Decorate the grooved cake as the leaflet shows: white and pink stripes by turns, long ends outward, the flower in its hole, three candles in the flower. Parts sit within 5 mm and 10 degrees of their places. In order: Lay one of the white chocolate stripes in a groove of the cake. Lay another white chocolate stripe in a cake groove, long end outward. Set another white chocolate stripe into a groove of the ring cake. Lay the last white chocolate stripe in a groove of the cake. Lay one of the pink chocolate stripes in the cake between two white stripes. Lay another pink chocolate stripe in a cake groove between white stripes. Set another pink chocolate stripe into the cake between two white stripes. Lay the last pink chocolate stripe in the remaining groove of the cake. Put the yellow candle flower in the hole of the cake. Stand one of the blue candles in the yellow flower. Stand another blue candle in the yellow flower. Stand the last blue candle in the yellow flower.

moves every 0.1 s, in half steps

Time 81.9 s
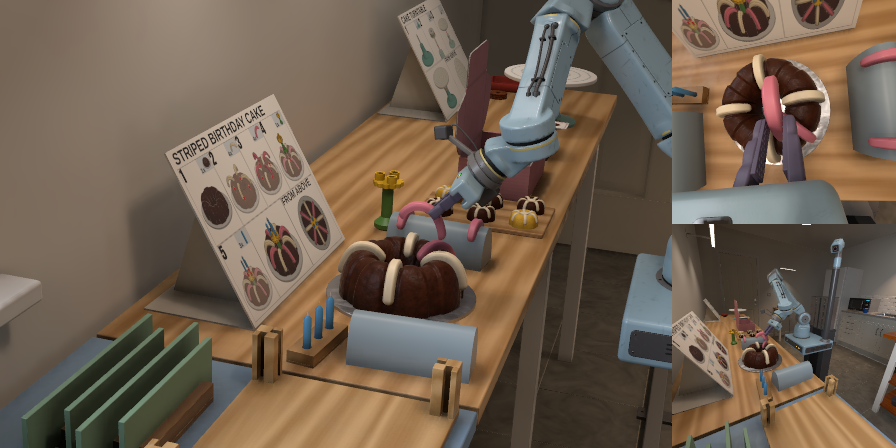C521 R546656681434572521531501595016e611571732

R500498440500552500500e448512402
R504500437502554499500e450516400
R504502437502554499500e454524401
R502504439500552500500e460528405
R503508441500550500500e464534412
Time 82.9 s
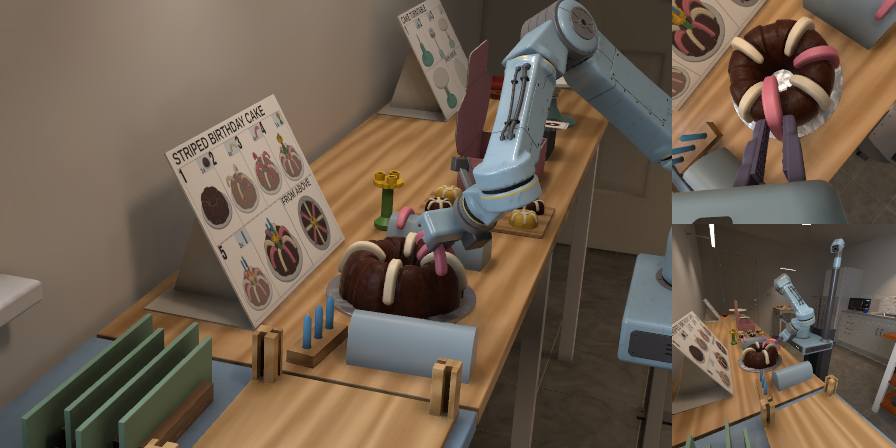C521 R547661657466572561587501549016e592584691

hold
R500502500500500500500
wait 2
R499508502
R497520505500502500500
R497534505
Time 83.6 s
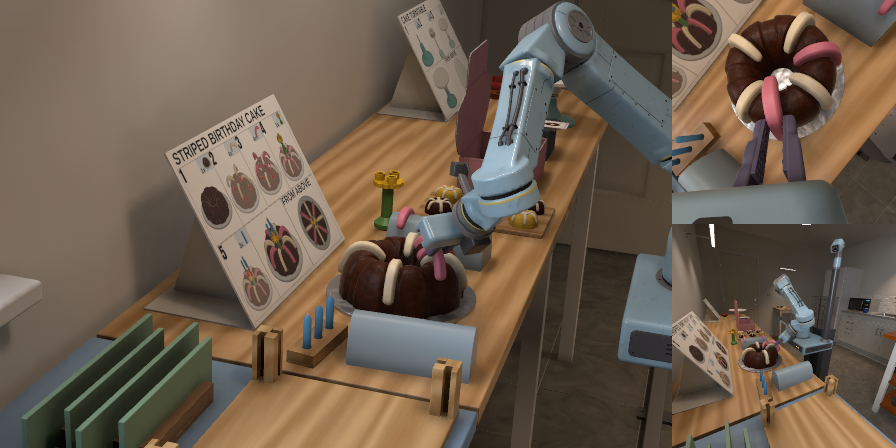C521 R547663657466572561588501548016e591585691

R497540505
R497538505
R497532505
R499522502
R501514502e491512505
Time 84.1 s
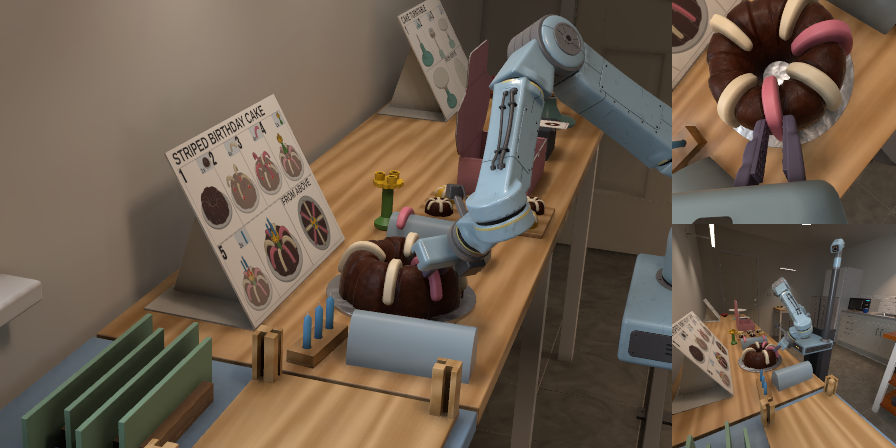C521 R546673658466572561588501548016e587590691

hold
hold
hold
R500500500499500498510
R500500500499500498507
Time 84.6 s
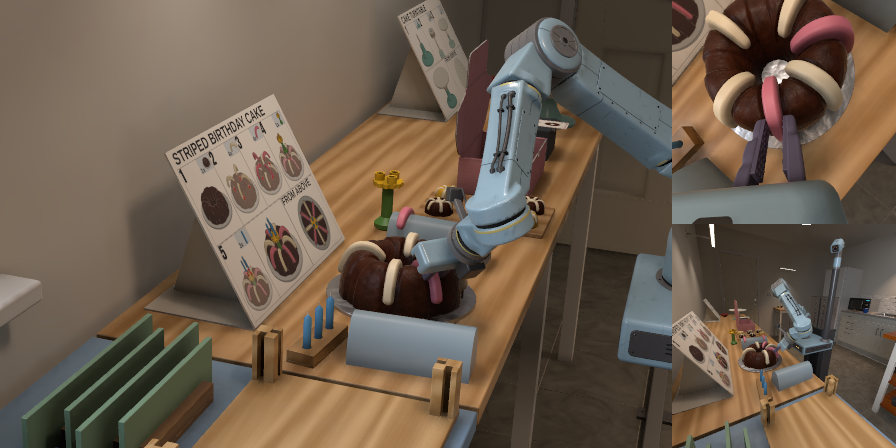C521 R546673658466572561588500548018e586591691

hold
hold
hold
hold
R502490501
R505480505500502500500
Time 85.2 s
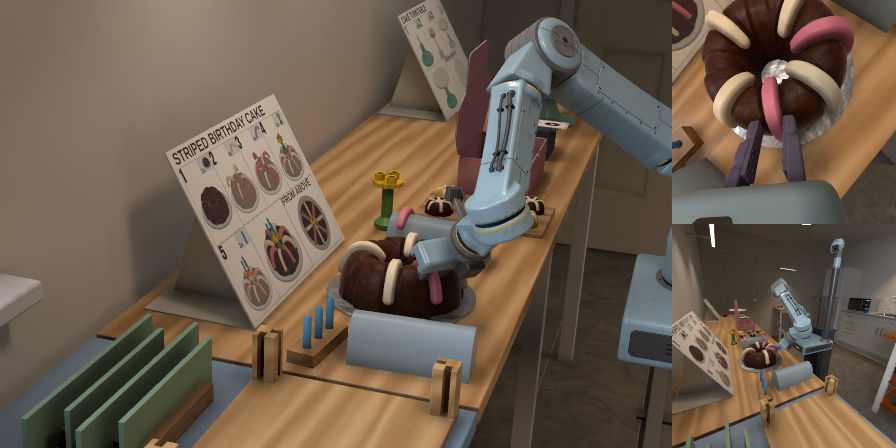C521 R547673658467572561588500548023e587591691

R509472518500508500500
R516472535500514500500
R525478560500524500500e515476539
R534484580500534500503e512480553
R537490591500540500500e514482560
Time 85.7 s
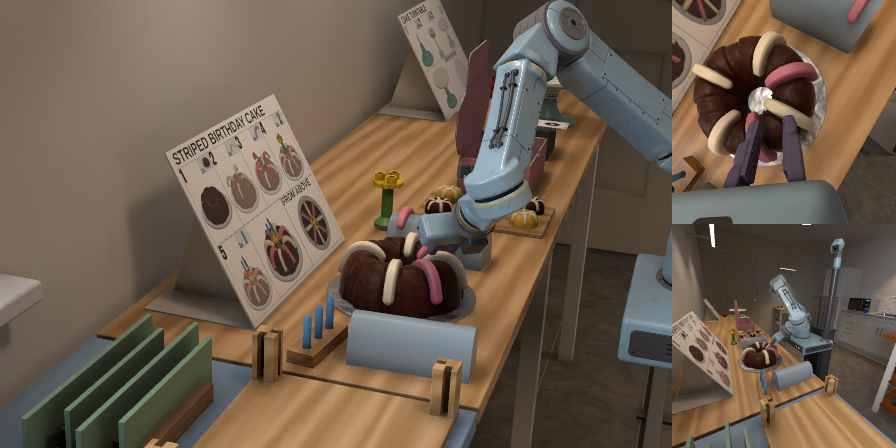C521 R552666671478572566595500532025e591584700

R541492590500540500500e516482560
R540494586499538498500e516484560
R538496587499538498500e518486559
R539498589500538500500e521488561
R538496587500538500500e525488562
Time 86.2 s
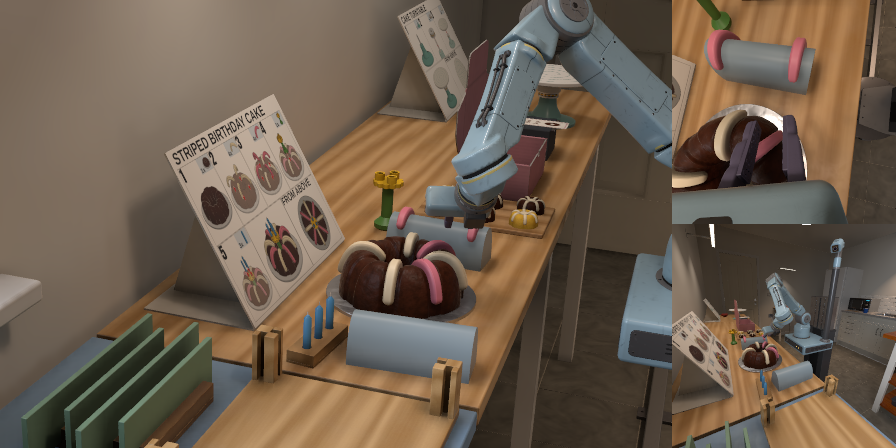C521 R563665695503572569600500495026e596580717

R540496586499538498500e527490561
R538500585499538498500e527492561
R533504576500534500500e523496554
R528506563502526499500e518498545
R519508538502516499500e511502526
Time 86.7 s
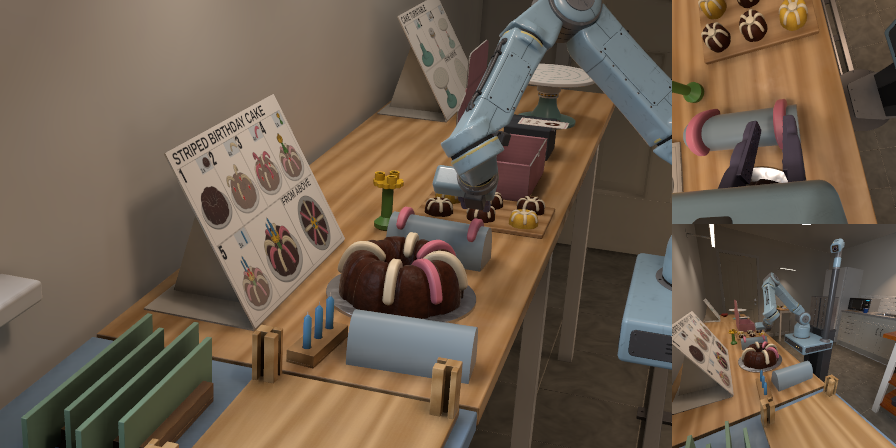C521 R573665717525572564593500464026e602578732

R507508519500508500500
hold
R500500500
hold
hold
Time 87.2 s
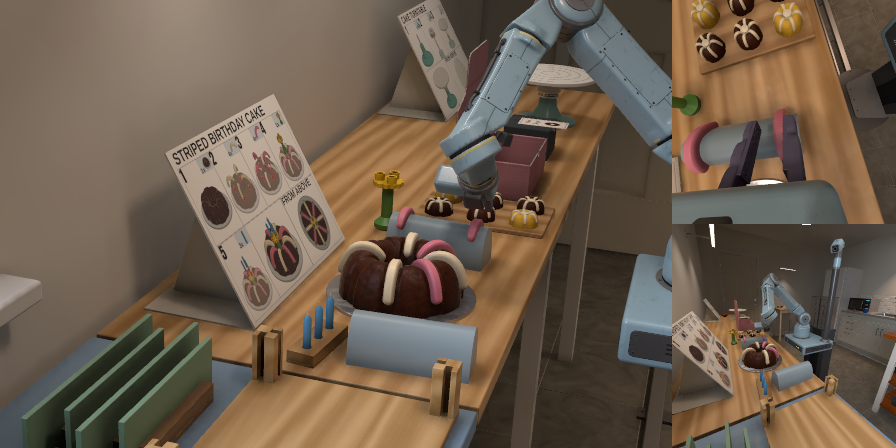C521 R574666719527572563592500460026e603579734

R503506503
R504514507502500499500
R505526509
R505534509
R503532510
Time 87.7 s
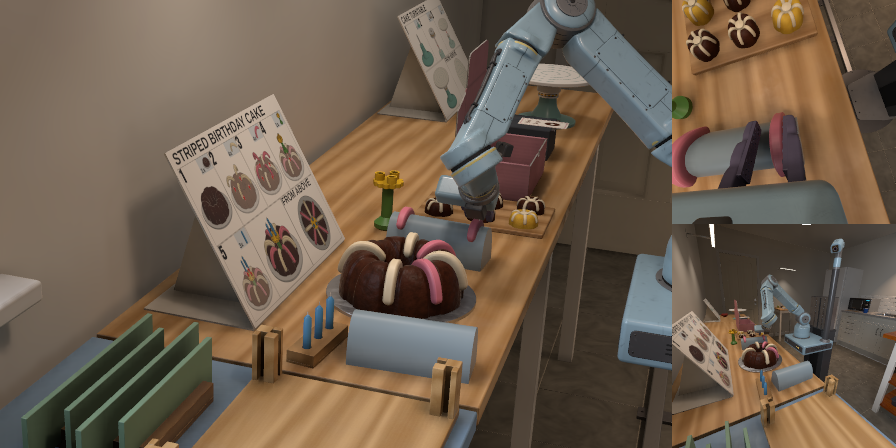C521 R575672721528572564592500460026e601581735

R500524508
R500516506
R497510505
hold
hold
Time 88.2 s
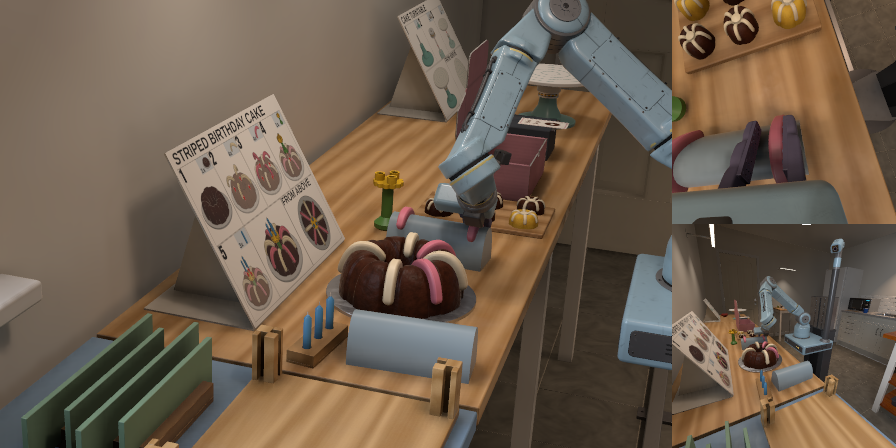C521 R574675723528572564592500460026e599584737

R500500500500500500487
hold
hold
hold
hold
R500500500500500500497
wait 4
R502490499
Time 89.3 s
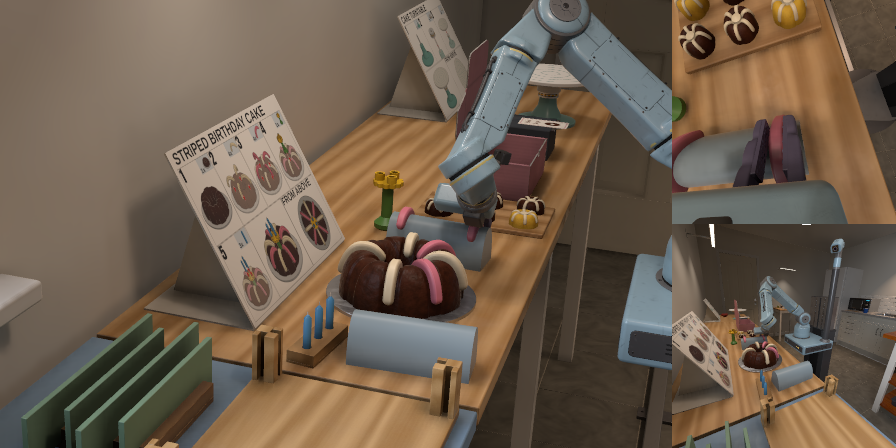C521 R574675723528572564592500460016e599584737

R502478501e511488503
R499466504500498500500
R493458504500496500500
R482454496500490500500
R466456489500482500500
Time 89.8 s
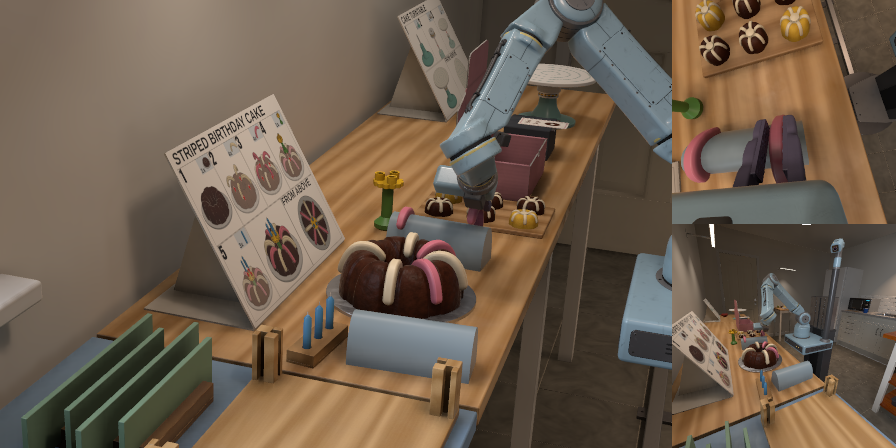C521 R574667723526572564593500463016e604578735

R449464481502472499500
R435474474502466499500e492496469
R428484470500464500500e484506473
R427492468500464500500e481510474
R428496466500462500500e479510475
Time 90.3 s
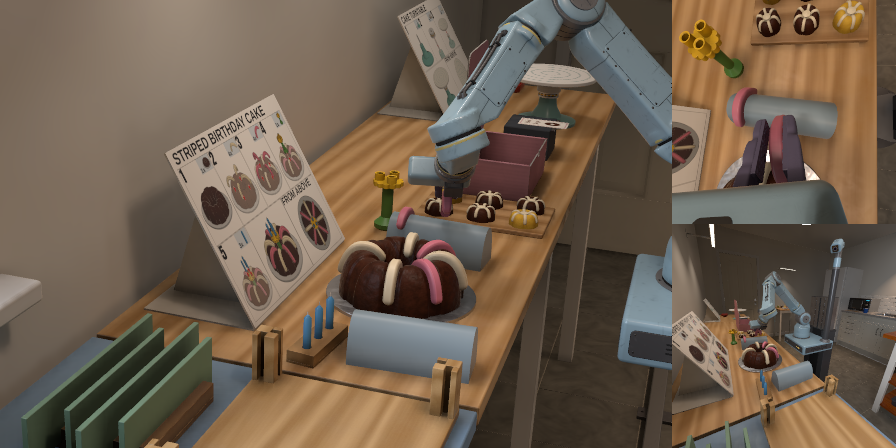C521 R555659716505572570600499494016e602577726

R428498466500462500500e478512479
R427502466501462502497
R427504466501462502497
R428504466500464500500
R428504466500464500497
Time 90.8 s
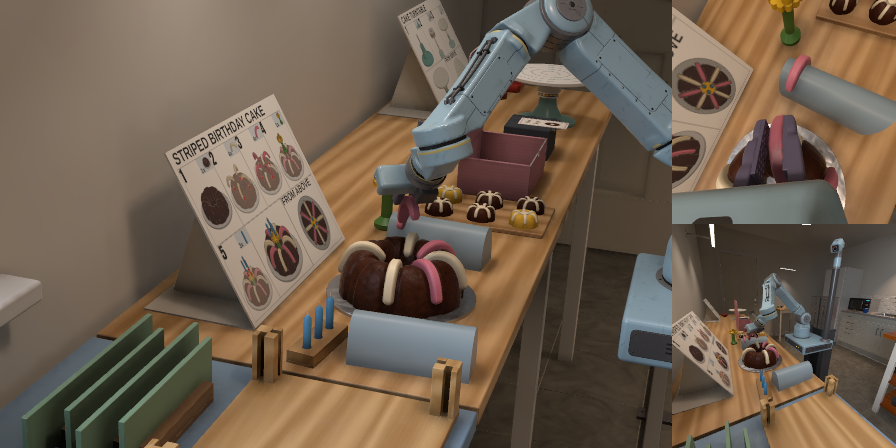C521 R536660706481571567596499529016e595581720

R436504470498468501497
R449506474499474502500e484520500
R469506484501482502497
R483506490500490500497
R493504496500496500497
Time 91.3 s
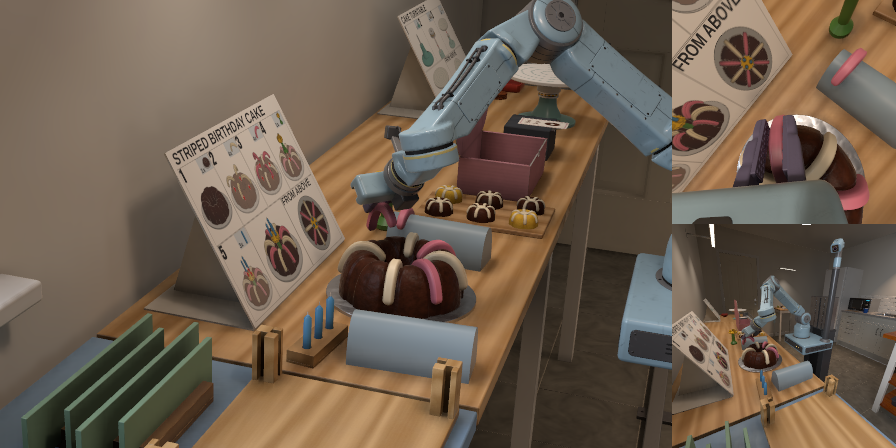C521 R524661700467571562588499548016e592585719

R498502499
hold
hold
R501510498498498501500
R501520496
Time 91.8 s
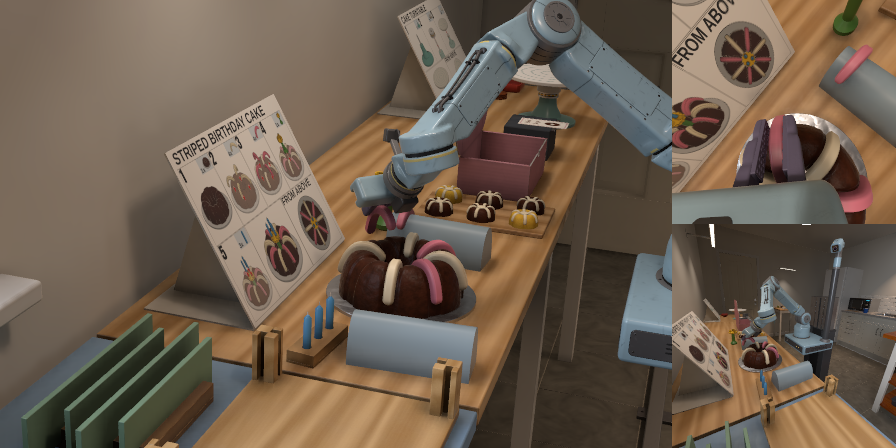C521 R524663700466572561587500549016e591586719

R501534496498498501500
R500542494498498501500
R500540494
R501532496
R503524497e491516505
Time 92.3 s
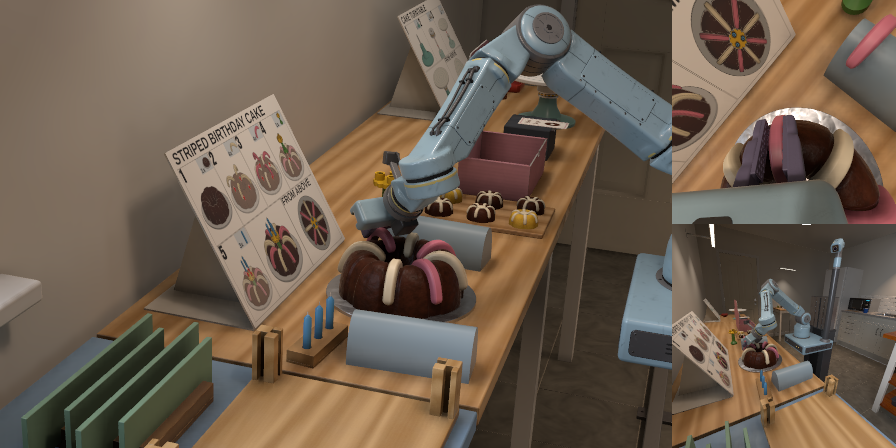C521 R524672698465572560587501550016e588590718

R502514499
hold
R500502500
hold
hold
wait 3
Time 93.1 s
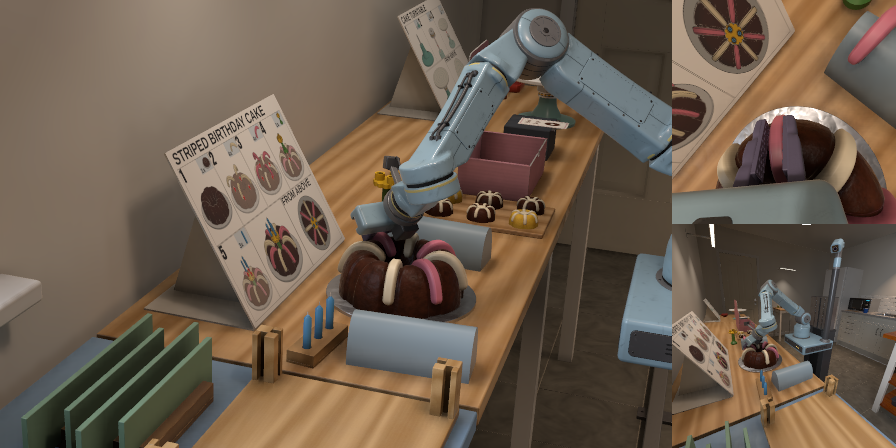C521 R524674698465572560587501550016e587592719

R500500500500500500510
R500500500500500500507
hold
hold
hold
hold
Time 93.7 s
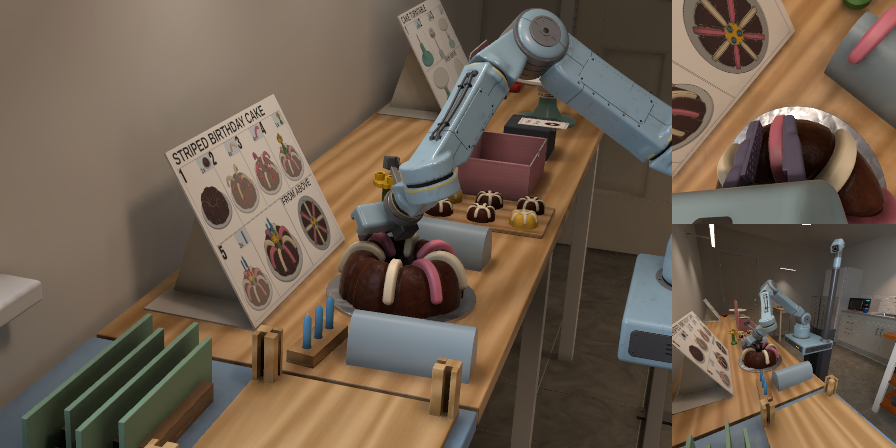C521 R524674698465572560587501550023e587592719

R502490501
R505480505
R511476516500510500500
R516478529500522500503
R521484540499532498500
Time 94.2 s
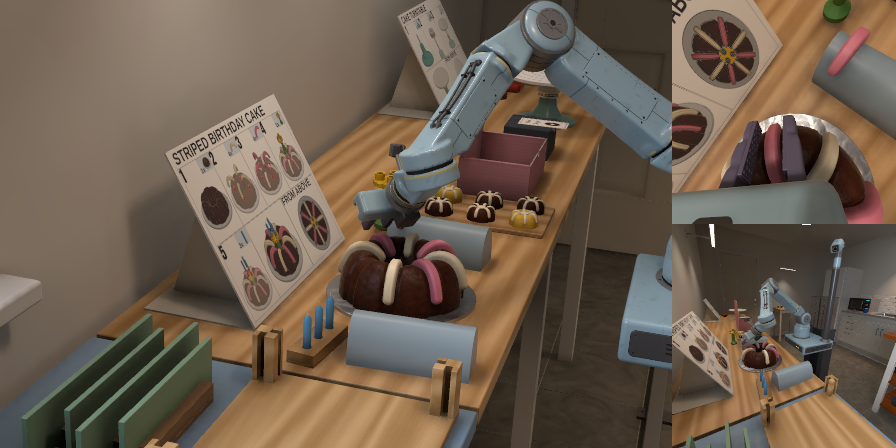C521 R527669703472572563592501540027e589589720

R525488547499536498500e506496513
R525490547500538500500e504498515
R527492546500538500500e506498515
R527492546500538500500e506498513
R528492548502538499500e506498515
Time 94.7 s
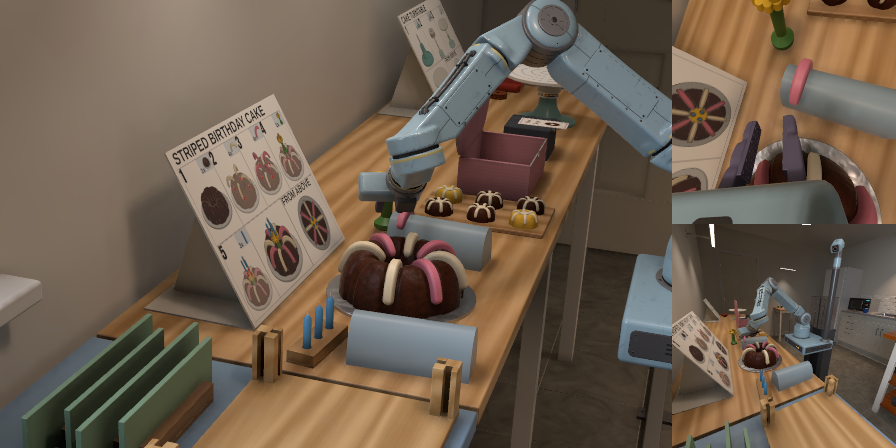C521 R534666716496572569600501505026e591588724

R527492546502538499500
R527494545499538498500
R527494546499536498500
R525496547500536500500
R523498539500532500500
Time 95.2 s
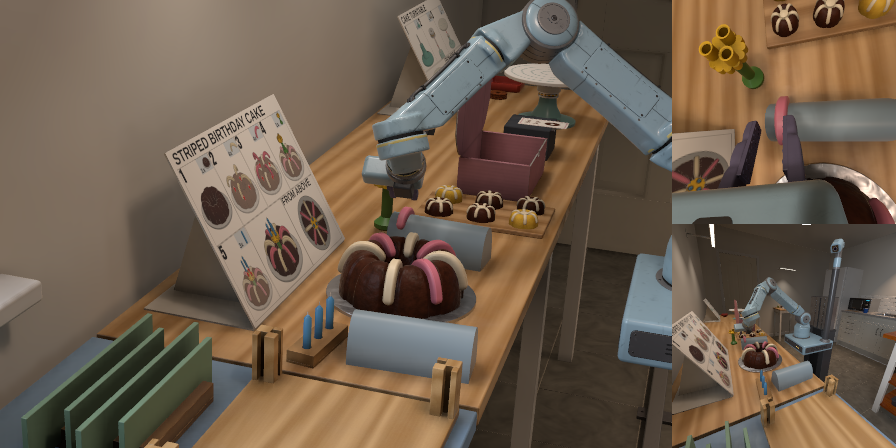C521 R541665728520572566596500471026e593587728

R519502532500526500500e502508522
R512506522500516500500
R508506512500508500500
R504504505
hold
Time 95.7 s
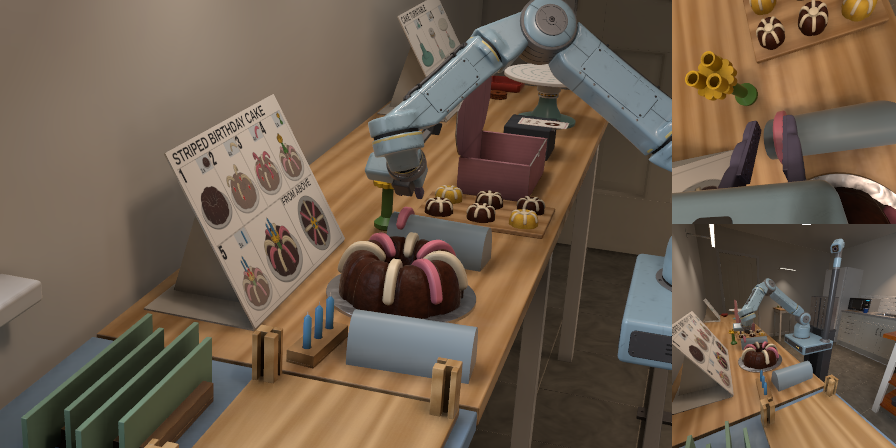C521 R544666732527572564592500461026e593588732

hold
hold
R500506500
R501516502
R502528506501500498500
R502534508
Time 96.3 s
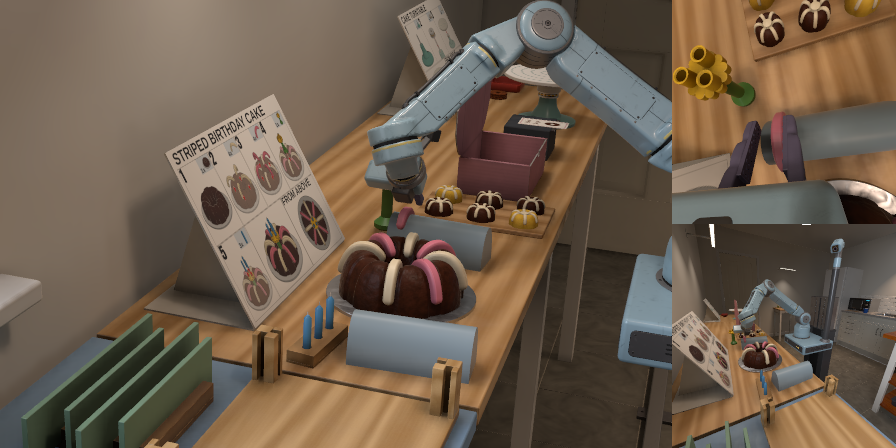C521 R544670733528571564592499461026e592590733

R500532508
R500524508
R500516506
R499512504
hold
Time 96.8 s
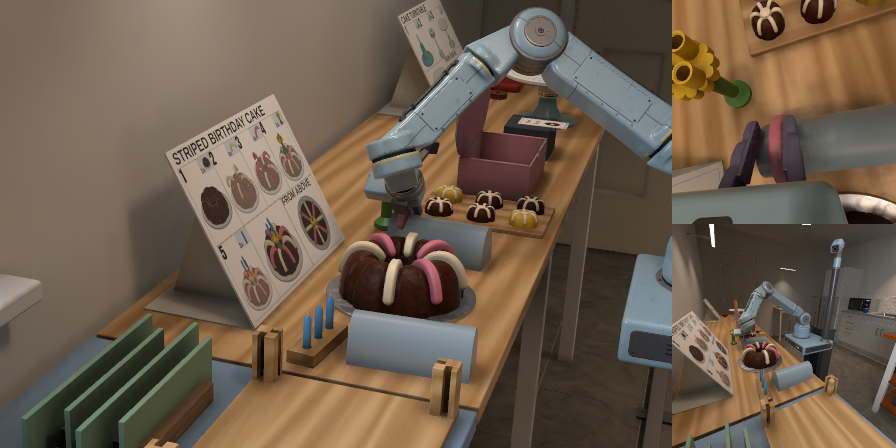C521 R544675735528571564592499461026e590594734

hold
R498498501500500500487
hold
R500500500
hold
hold
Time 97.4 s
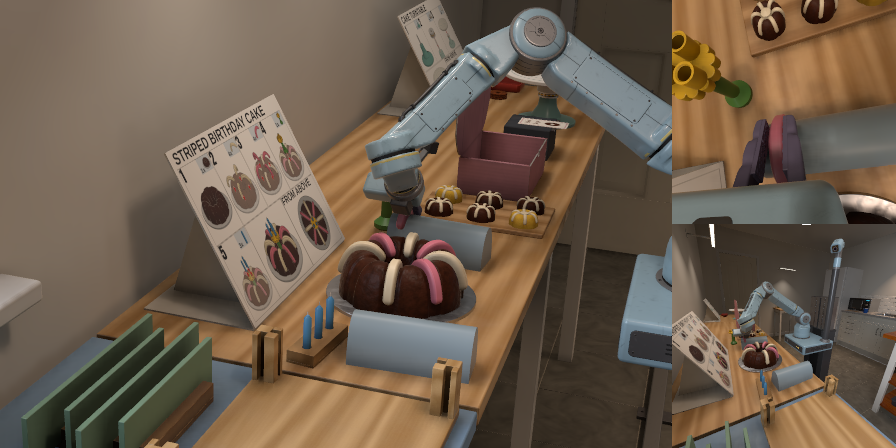C521 R544675735528571564592499461016e590594734

R500500500500500500497
R500500500500500500497
R500500500500500500497
R500500500500500500497
R500498500500500500497
R501490502500500500497
R502478501500500500497
R501466502500498500497e513482503
R498458499500492500500
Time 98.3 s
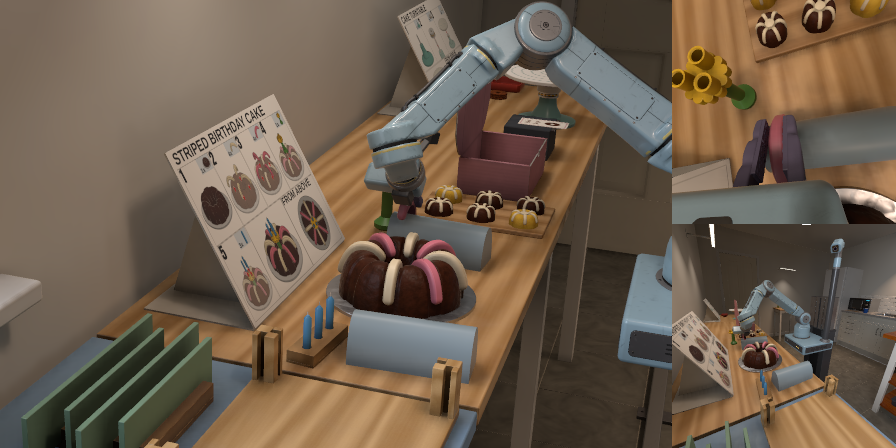C521 R544671735527571564592499461016e592591734

R491456488500480500500
R484456473500466500500
R477464463501456502500
R474474457501450502500
R473482454500446500500e512482491
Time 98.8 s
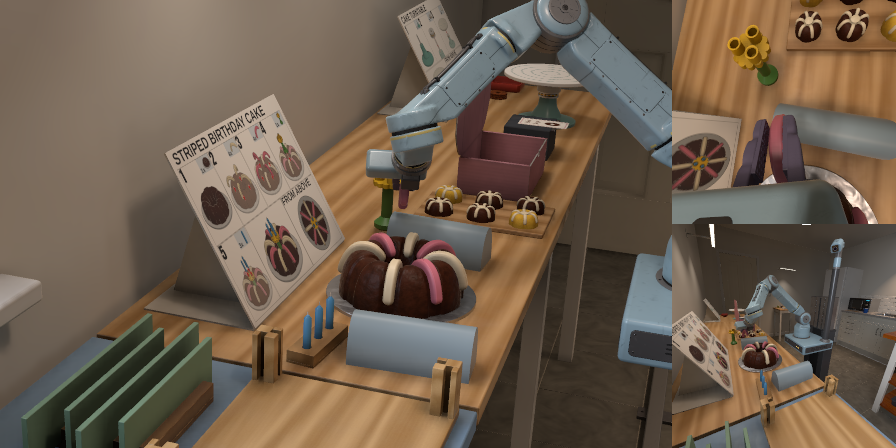C521 R538660727501571570600500499016e597583729

R472488452500448500497
R470492452500448500497
R469494448500448500500
R471494448500446500500e509492502
R471496448498446501500e506496509
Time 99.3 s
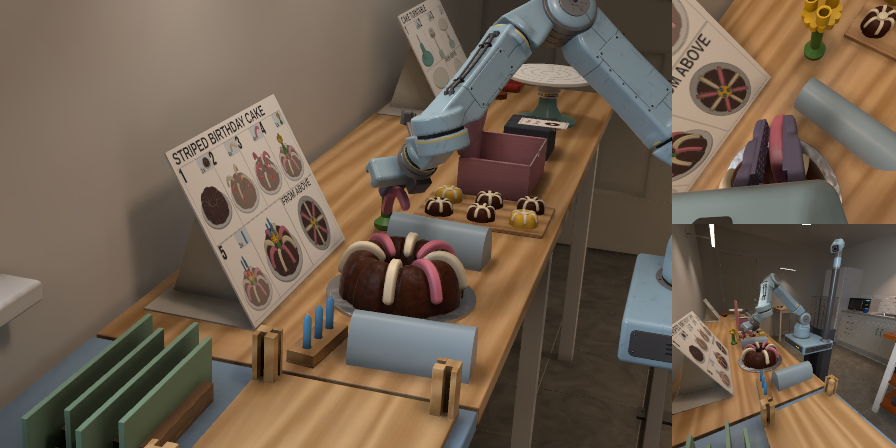C521 R531658713467571562588499547016e599580727

R474498449498448501500e505498509
R473500447501448502500e505500509
R473500445501446502500e503502512
R473498445500448500500e502504516
R475498445498448501500
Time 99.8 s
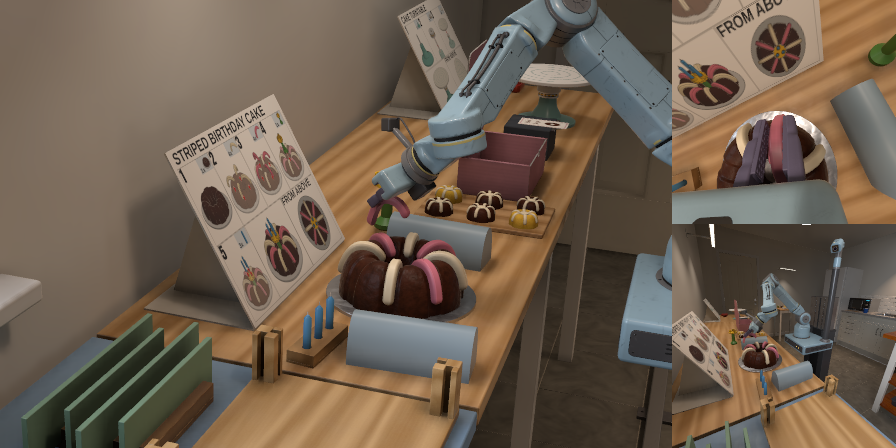C521 R524658699444571542559499581016e600580730

R475500445498446501500
R475498445500446500500
R475498447500448500500e492518523
R477500444500448500500e488524526
R477502446498448501500e488526524
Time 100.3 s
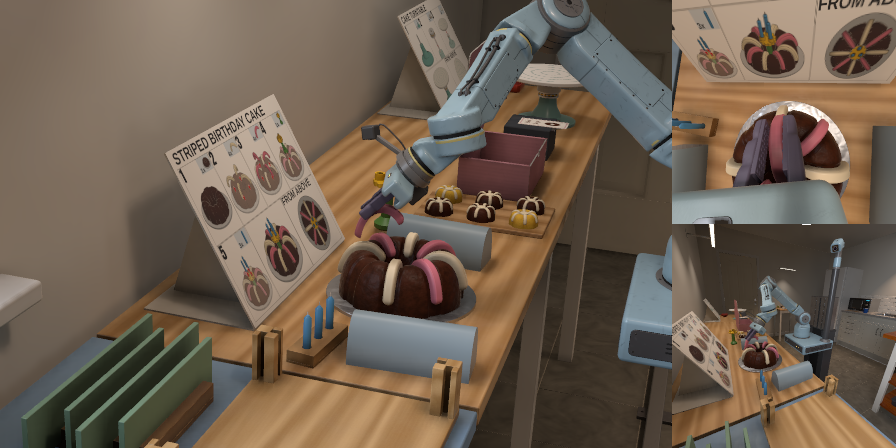C521 R517658682431572506508499600016e598584735

R477502444498448501500e487530522
R478502444500446500500e484532519
R479504448500450500500e481532515
R482506451498454501500
R487510460498462501500
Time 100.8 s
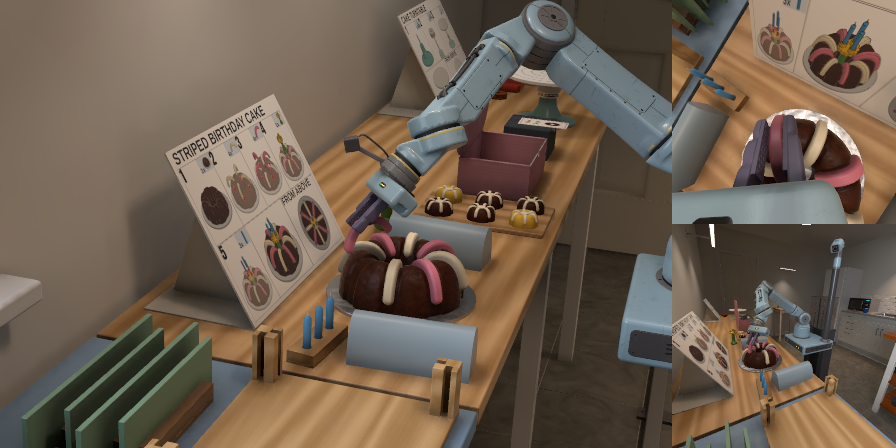C521 R511659668436572473462500592016e594592740

R490510472500470500500
R495510483500482500500
R500508492500492500500
R501506498
hold
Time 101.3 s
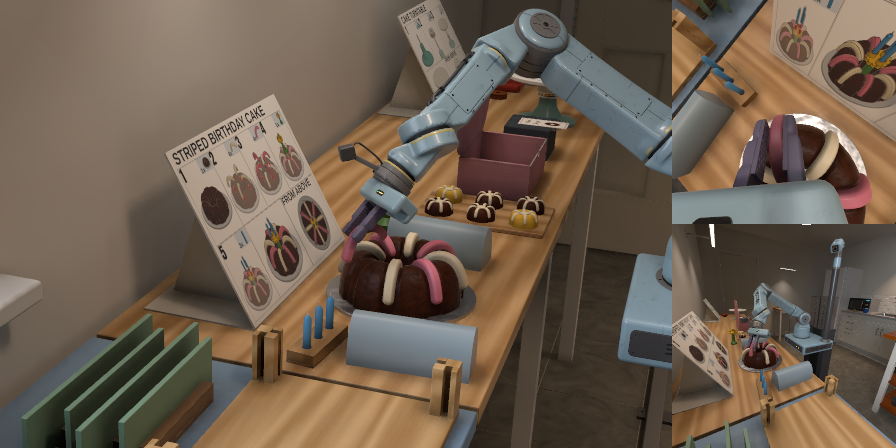C521 R511661665439572466451500587016e591596740

hold
hold
R501510502
R502522501500498500500
R505536503e490522509
R507542502e489528511
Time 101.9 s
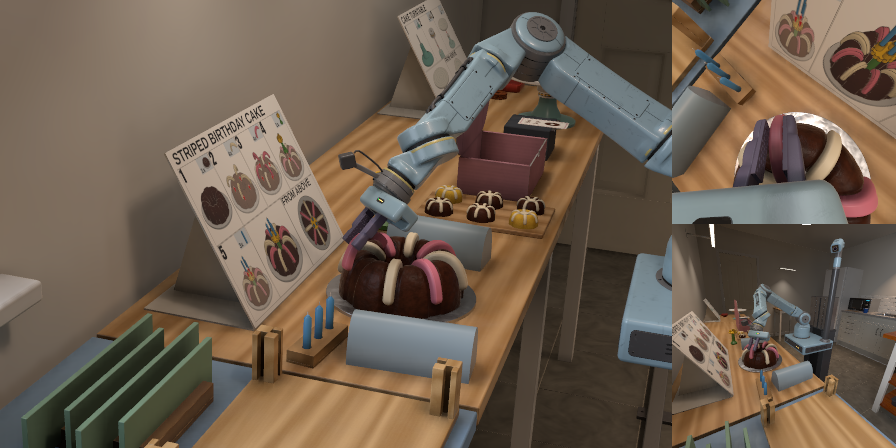C521 R511666665440572465450500587016e590598741

R505540503
R505532503
R504524501
R502516501
hold
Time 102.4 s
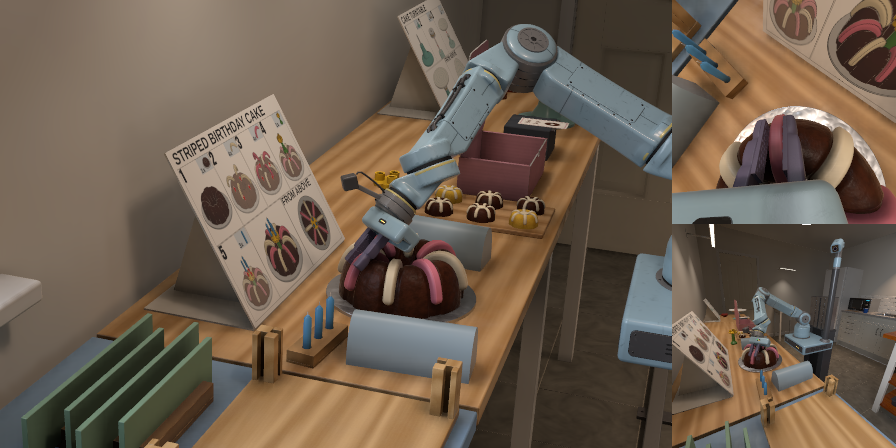C521 R512674665440572465450500587016e588603742

hold
hold
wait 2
R501500502
hold
hold
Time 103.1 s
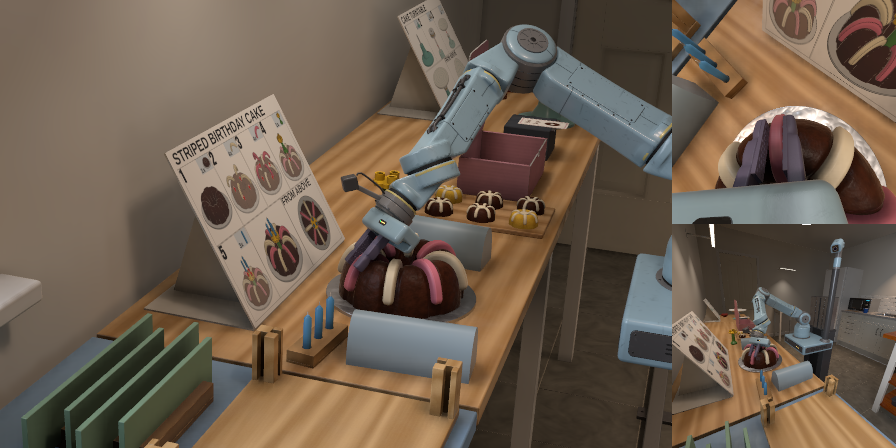C521 R512674665439571465450500587016e588603743

R501500502500500500510
R501500502500500500507
hold
hold
hold
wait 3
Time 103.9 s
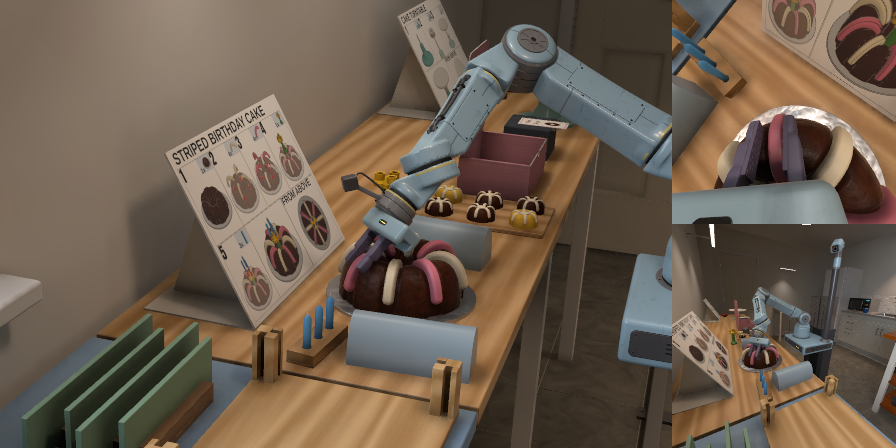C521 R512674666439571465450500587023e588603743

R498490501
R498480507
R503472520500504500500
R511470539500510500500
R520472567500520500500e539470537
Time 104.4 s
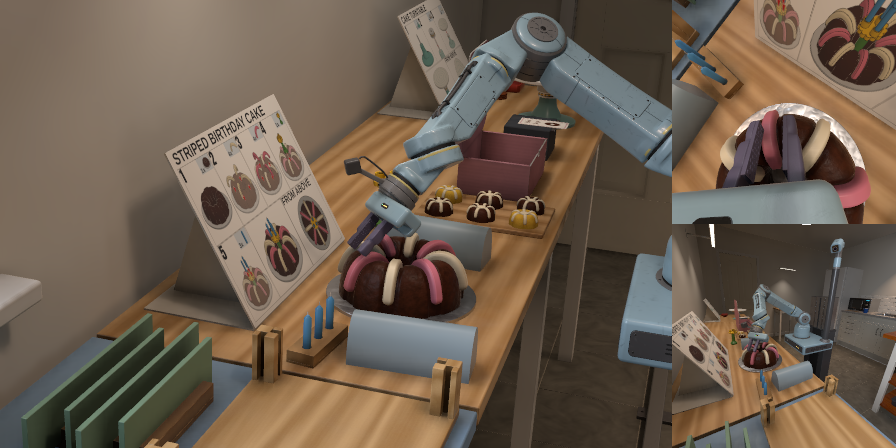C521 R514668672438571469455500589023e592598744

R530478593500530500540e551470550
R531482608500532500540e557470551
R533486607500532500540e559472548
R533490607500534500540e558474544
R534492609500534500528e559476540
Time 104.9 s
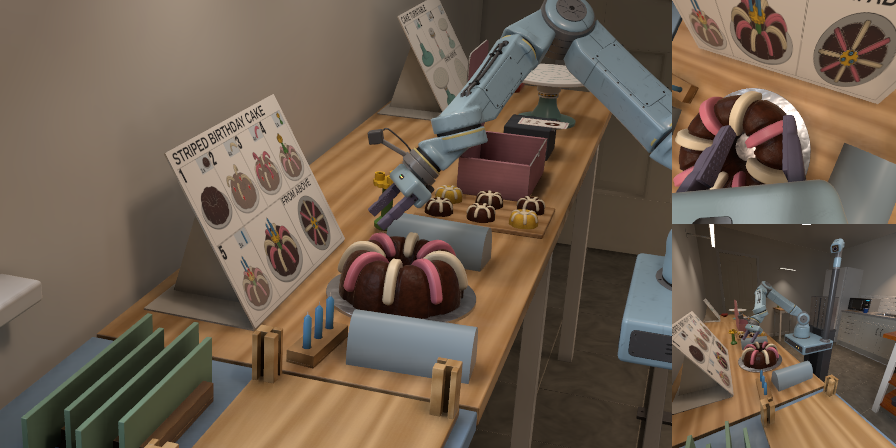C521 R523664701431571489485500599064e607591758

R534490609500534500500e559476536
R533490607500534500500e558478532
R534490609500532500500e559478527
R534490609500532500500e559480525
R534490609500534500500e556480522
